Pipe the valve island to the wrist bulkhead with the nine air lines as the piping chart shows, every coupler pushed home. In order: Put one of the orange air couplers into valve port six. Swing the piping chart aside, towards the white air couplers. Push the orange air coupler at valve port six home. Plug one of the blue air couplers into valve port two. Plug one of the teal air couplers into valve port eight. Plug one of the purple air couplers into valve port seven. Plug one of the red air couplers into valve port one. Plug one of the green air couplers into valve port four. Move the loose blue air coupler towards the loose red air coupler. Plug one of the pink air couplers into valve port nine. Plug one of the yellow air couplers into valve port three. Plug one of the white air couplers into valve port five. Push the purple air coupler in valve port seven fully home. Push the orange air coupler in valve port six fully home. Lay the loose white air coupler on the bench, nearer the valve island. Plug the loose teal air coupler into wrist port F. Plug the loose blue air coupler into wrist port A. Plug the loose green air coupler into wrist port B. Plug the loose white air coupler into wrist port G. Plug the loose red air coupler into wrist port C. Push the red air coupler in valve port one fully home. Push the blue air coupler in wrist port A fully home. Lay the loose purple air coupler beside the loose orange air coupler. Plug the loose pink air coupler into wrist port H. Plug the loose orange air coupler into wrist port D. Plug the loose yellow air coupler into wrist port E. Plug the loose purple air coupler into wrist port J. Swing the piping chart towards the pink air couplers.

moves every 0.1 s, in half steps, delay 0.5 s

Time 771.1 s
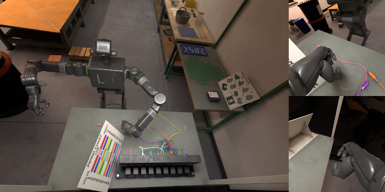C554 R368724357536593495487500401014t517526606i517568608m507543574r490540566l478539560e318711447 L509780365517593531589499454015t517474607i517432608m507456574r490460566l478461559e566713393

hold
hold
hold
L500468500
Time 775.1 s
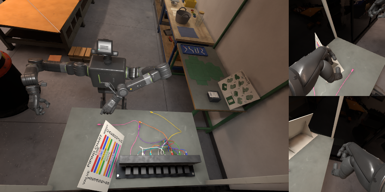C554 R367724357536593495487500401014t517526606i517568608m507543574r490540566l478539560e318711448 L461723368468594513538500592015t517474607i517432608m507456574r490460566l478461559e557655414

L468580503500464500500e403514440
L480604501500476500500e438562405
L492616500e475608385
L502622498e497638384
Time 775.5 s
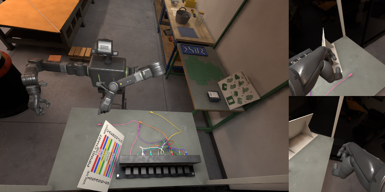C554 R367724357536593495487499401014t517526606i517568608m507543574r490540566l478539560e318711448 L453726368464593503510500600015t517474607i517432608m507456574r490460566l478461559e544648411

L504622498e503654398
L502622500500500502500e508668416
L500620502e511674438
Re500502500 L502622502e510668458
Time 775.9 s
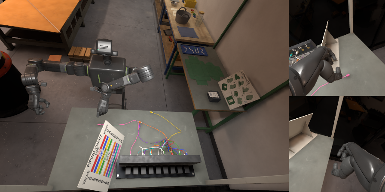C554 R367725358536593495487499401014t517526606i517568608m507543574r490540566l478539560e318711448 L447743369465594496489500599015t517474607i517432608m507456574r490460566l478461559e527651400

L502618502e507656478
L504598502e504616492
L504576502e498578498
L504540500
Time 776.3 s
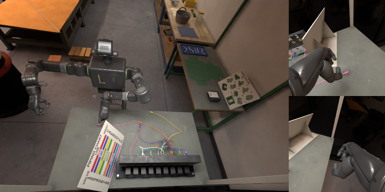C554 R367725357536593495487500401014t517526606i517568608m507543574r490540566l478539560e318711447 L447767369464593496489500599015t517474607i517432608m507456574r490460566l478461559e528680379

hold
L500498500
hold
hold
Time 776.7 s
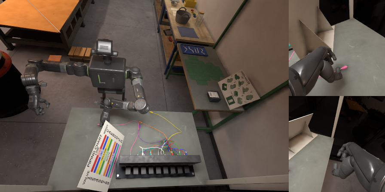C554 R367724357536593495487500401014t517526606i517568608m507543574r490540566l478539560e318711448 L447788369464593496489500599015t517474607i517432608m507456574r490460566l478461559e530709374

hold
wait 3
L494512498500498500500e496528502
L488526497500496500500e494552504
L486538499e494570508
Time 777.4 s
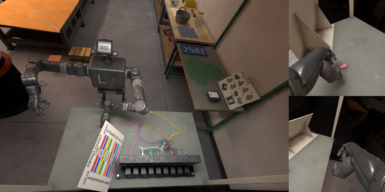C554 R367725357536593495487500401014t517526606i517568608m507543574r490540566l478539560e318711447 L447792369464593496489500599015t517474607i517432608m507456574r490460566l478461559e529714374

L488540499500496500500e496570510
L492534500e496554510
L496528500
L500520500
L502514502e504522506
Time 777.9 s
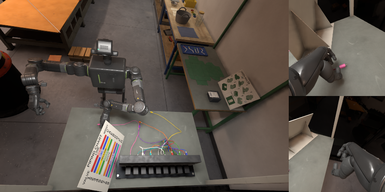C554 R367724357536593495487500401014t517526606i517568608m507543574r490540566l478539560e318711448 L445795368465593496487500599015t517474607i517432608m507456574r490460566l478461559e529719374

L502506500
hold
hold
hold
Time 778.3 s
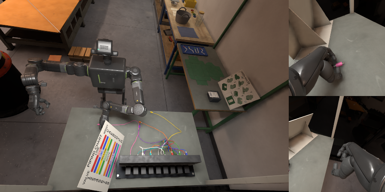C554 R367724357536593495487500401014t517526606i517568608m507543574r490540566l478539560e318711448 L444802368465594495486500599015t517474607i517432608m507456574r490460566l478461559e528729376

hold
L502500500
L502502500
L502504500
hold
L502498500
hold
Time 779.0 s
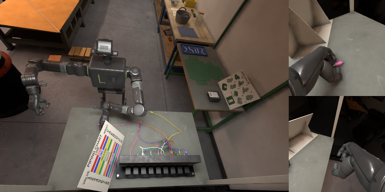C554 R367725357536593495487500401014t517526606i517568608m507543574r490540566l478539560e318711448 L444803368465593495486500599015t517474607i517432608m507456574r490460566l478461559e529732377

hold
hold
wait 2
Lt500498500i500502500
L502500502t501495500i501505500
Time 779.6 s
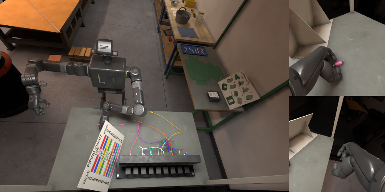C554 R367725357536593495487500401014t517526606i517568608m507543574r490540566l478539560e318711448 L444804368465593495486500599015t517474607i517432608m507456574r490460566l478461559e529732377

hold
Lt500497500i500505500
L502500500i500505500
Lt500499500i501505500
Lt500498500i501505500
Lt500497500i501505500
Lt500497498i500504498r500500499
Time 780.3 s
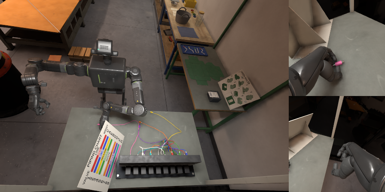C554 R367725357536593495487500401014t517526606i517568608m507543574r490540566l478539560e318711448 L444804368465593495486500599009t518470607i518436608m507456574r490460566l478461559e529732377

Lt501491495i502509494m500500497r500500497l501500498
Lt501487493i502512492
L500494500t501491496i501508495m500500497r500500497l501499497
L500490500t501495497i499505497m500500497r500500497
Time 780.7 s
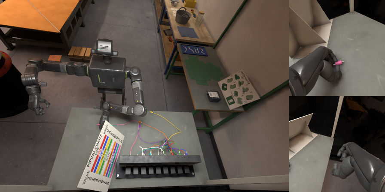C554 R367725357536593495487500401014t517526606i517568608m507543574r490540566l478539560e318711448 L444804368465593495486500599004t518468607i519442608m507456574r490460566l478461559e529732377

L502480500m500500497r500500497l500500498
L502474500m500500497r500500497l500500498
L502464500m500500497r500500497l500500498
L502458500
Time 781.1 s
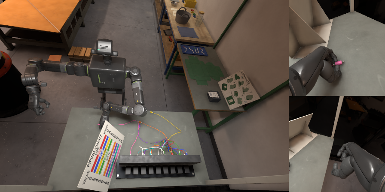C554 R367725357536593495487500401014t517526606i517568608m507543574r490540566l478539560e318711448 L444804368465593495486500599002t518466606i521443607m507456572r490460564l479461558e529732377

L502466500t500496498m500500497r500499498l500499498e502478494
Le498486496
hold
Lm500499498r499499499l500499499
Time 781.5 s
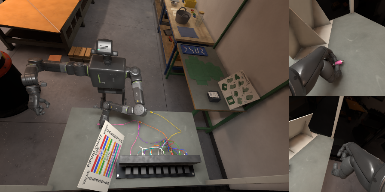C554 R367725357536593495487500401014t517526606i517568608m507543574r490540566l478539560e318711448 L444801368465593495486500599002t519466606i519442607m507456568r490460560l479460555e529731377

hold
L504488504
L509464512500496500500r500499499
L517434523500494500500e506468496
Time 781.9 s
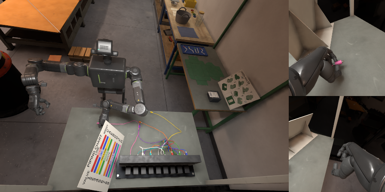C554 R367725357536593495487500401014t517526606i517568608m507543574r490540566l478539560e318711448 L444795368465593495486500599002t518466606i519443607m507456564r490459558l479459552e530727376

L523410531500490500500e504456494
L527394533500488500500t500494497i501507496e508444492
L531390529502484500500t500492496i501509495e508442494
L535388520502482500500t500491495i502510494e510440498
L540390510504480500500t501489494i502512493e518440503
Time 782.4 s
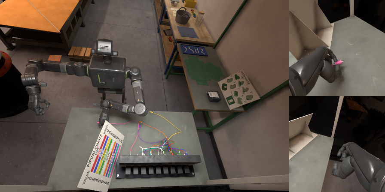C554 R367725357536593495487500401014t517526606i517568608m507543574r490540566l478539560e318711448 L444793369465593495485500599002t518466606i519443607m507455562r490458557l478458551e530726376

L544388502504476502500t502487493i503513493e522436507
L546386496506474502500i500513492e526420511
L548392490506472502500t503487492e533392524
L555396482506470502500e540376540
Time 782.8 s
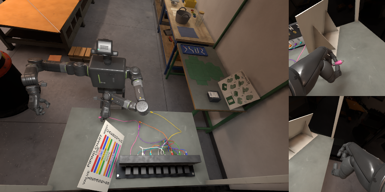C554 R367725357536593495487500401014t517526606i517568608m507543574r490540566l478539560e318711448 L449773375465593492477500597002t518466606i518443607m507455562r490457556l478458551e532716375

L561408475506466502500e552384550
L569426469508462502500t501488493i503512493e556422551
L576448461508460504500t501490494i502511494r500499499l500500499e556460545
L580476456508460504500t500494497i501506497m500499500e554494534
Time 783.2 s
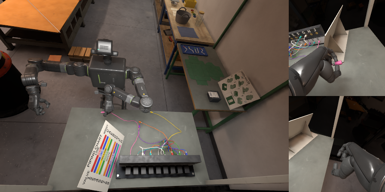C554 R367725357536593495487500401014t517526606i517568608m507543574r490540566l478539560e318711448 L457752376465593489463497593002t518466606i519443607m507455562r490457556l478458551e537704376

L582496448506458504500t500496498i501505498e551494534
L583514446506460504500i501505497e545496534
L583522444504458504500t500495497i501507496
L583530446504460504500
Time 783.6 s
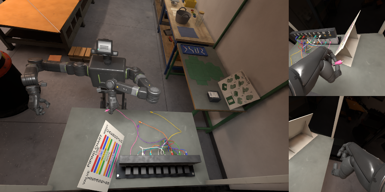C554 R367725357536593495487500401014t517526606i517568608m507543574r490540566l478539560e318711448 L468734371467593485443493582001t518466606i519443607m507455562r490457556l478458551e547683385

L583534444504460504500t501493496i502508495
L583534442502460504500t500496498i501506497
L581536440502460504500
L579540435502458506500t500495497
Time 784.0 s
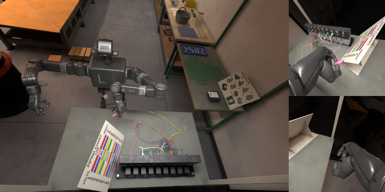C554 R367724357536593495487500401014t517526606i517568608m507543574r490540566l478539560e318711448 L484732362468593481423487562003t518466606i518442608m507454562r490457555l478458550e557681392

L573542433502458506500e510526500
L569548427500460506500t501493496i502508495e498524492
L562550423500462504500t501492495i502510494
L552552420500466504500t501490495i502511494
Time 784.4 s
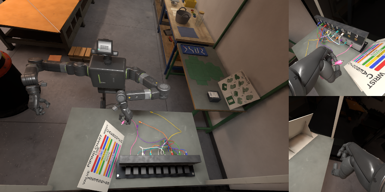C554 R367724357536593495487500401014t517526606i517568608m507543574r490540566l478539560e318711448 L500739350471592475410483539003t518466606i519443607m507454562r490457555l478458550e565687396

L542552422500472504500t501489494i502512493
L531552427498478504500t501487493i503513492
L521548433498486502500
L511542438t501485492i501515491
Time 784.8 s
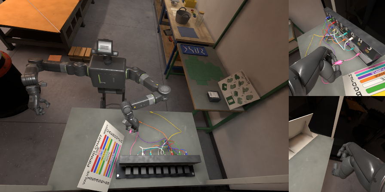C554 R367725357536593495487500401014t517526606i517568608m507543574r490540566l478539560e318711448 L514747337476592469403478512003t518466606i519443607m507454562r490457555l478458550e567693396

L504536446i503515492
L502530456498500500500
L501520472
L501508486t502486492
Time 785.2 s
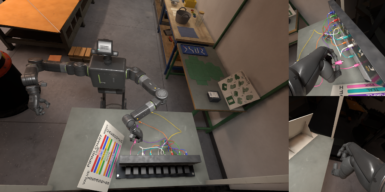C554 R367725357536593495487500401014t517526606i517568608m507543574r490540566l478539560e318711448 L523758321480591465403476493002t518466606i521443607m507454562r490457555l478458550e563699391

Lt501490495i501510494
Lt501494497i501507496
hold
hold
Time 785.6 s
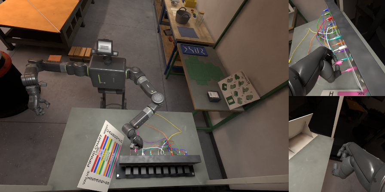C554 R367725357536593495487500401014t517526606i517568608m507543574r490540566l478539560e318711448 L525766310481591464404476490002t518466606i519443607m507454562r490457555l478458550e557704386

hold
L502496494
L503496488502500500500
L503496486
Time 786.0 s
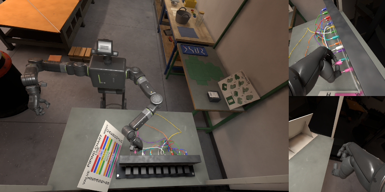C554 R367725357536593495487500401014t517526606i517568608m507543574r490540566l478539560e318711448 L525767308481591464404476490002t518466606i518443608m507454562r490457555l478458550e556705385

L503498488
L502498490
L502500492
L502498496
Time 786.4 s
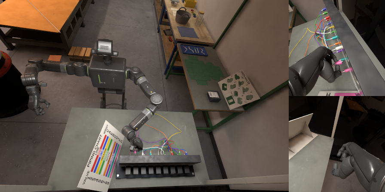C554 R367725357536593495487500401014t517526606i517568608m507543574r490540566l478539560e318711448 L525767307481591463404476490003t518466606i518443608m507454562r490457555l478458550e555705385

L502498496
Lt501492496i502509495
L502498498t501490495i502511494
Lt502488494i503512493
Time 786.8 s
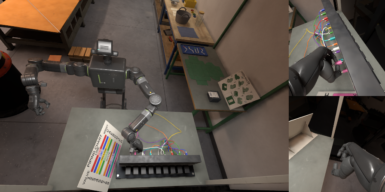C554 R367725357536593495487500401014t517526606i517568608m507543574r490540566l478539560e318711448 L525767305481591464404476490003t518466606i518443608m507454562r490457555l478458550e553705383

Lt502487493i503513492
Lt502485492i503515491
hold
hold
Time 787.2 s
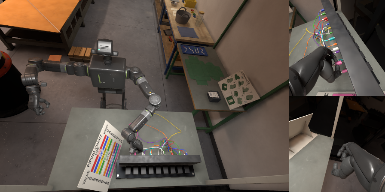C554 R367725357536593495487500401014t517526606i517568608m507543574r490540566l478539560e318711448 L525767304481591464404476490002t517466606i519443608m507454562r490457555l478458550e553706383

Lt503485492
L502500498
L502500498500498500500
L502500496500494500500
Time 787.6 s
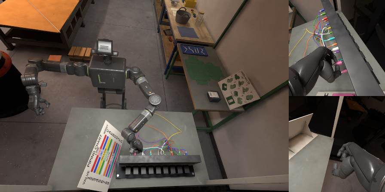C554 R367725357536593495487500401014t517526606i517568608m507543574r490540566l478539560e318711448 L525767304481591464404476490002t517466606i519443608m507454562r490457555l478458550e553706383

L500498492500492500500
L500498492500492500500
L502496490500490500500
L502496490500490500500
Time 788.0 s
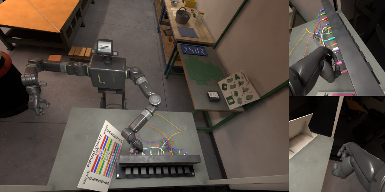C554 R367725357536593495487500401014t517526606i517568608m507543574r490540566l478539560e318711448 L525767304481591464404476490002t517466606i519444608m507454562r490457555l478458550e553706383

hold
hold
hold
hold
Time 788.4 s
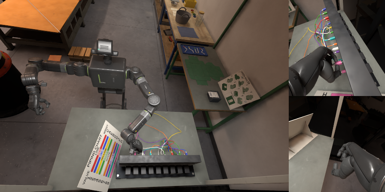C554 R367724357536593495487499401014t517526606i517568608m507543574r490540566l478539560e318711448 L525767304483592464404476485002t517466606i519443608m507454562r490457555l478458550e551706382

hold
L504498492498496500500
L504496490
L504496490500494502500
L505494488500494502500
hold
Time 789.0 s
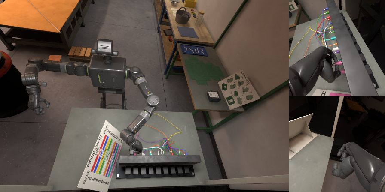C554 R367724358536593495487499401014t517526606i517568608m507543574r490540566l478539560e318711448 L525767304484592463405476481002t516466606i519443608m507454562r490457555l478458550e549706381

L505496486t506484491
L505496488500498500500
L505496488
hold
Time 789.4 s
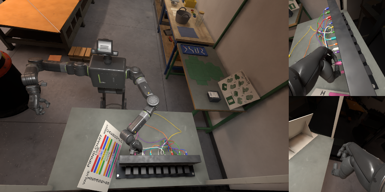C554 R367724358536593495487499401014t517526606i517568608m507543574r490540566l478539560e318711448 L525767303485592463405476479002t516466606i519443608m507454562r490457555l478458550e549706381

hold
hold
L504496490
L502498490
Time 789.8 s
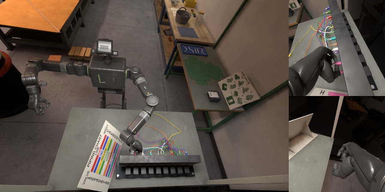C554 R367724358536593495487499401014t517526606i517568608m507543574r490540566l478539560e318711448 L525766303486592463406476477002t515466606i519443608m507454562r490457555l478458550e548706381

L503498488
L503498488
L503498488
L503496488498500500500t507484491
hold
L505496488
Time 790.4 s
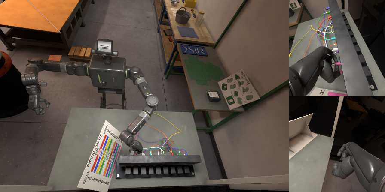C554 R367724358536593495487499401014t517526606i517568608m507543574r490540566l478539560e318711448 L525766302486592463406476477002t515466606i519443608m507454562r490457555l478458550e548707380

hold
hold
hold
hold
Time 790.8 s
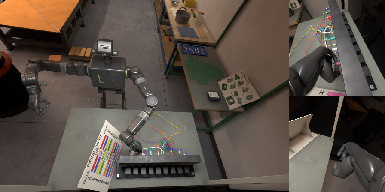C554 R367724358536593495487499401014t517526606i517568608m507543574r490540566l478539560e318711448 L525767302486592463406476477002t515465606i519443608m507454562r490457555l478458550e547707380

L504498490
Lt508484491
L503498488
hold
L505496488
L504496494500506500500
L504496500500514500500
L504496504500518500500
L504496506500518500500
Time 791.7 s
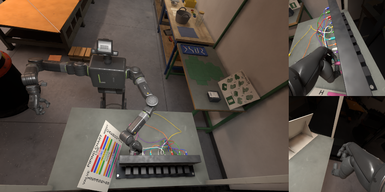C554 R367724358536593495487499401014t517526606i517568608m507543574r490540566l478539560e318711448 L525767302486592462406476477002t516466606i519443608m507454562r490457555l478458550e547707380

L504496506500512500500
L502496504
hold
hold
